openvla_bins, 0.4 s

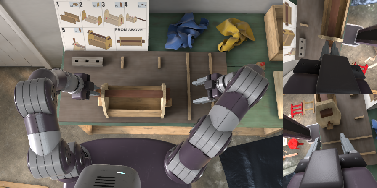R 226 -7 1226, -62 21 75, 2 -96 29, 68. L -185 -11 1210, 42 16 89, -2 98 -17, 11. Base. Camera 2192, -1 -29 -96

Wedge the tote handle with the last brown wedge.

128 128 128 128 128 128 185 128 128 140 108 130 128 0 128 128 128
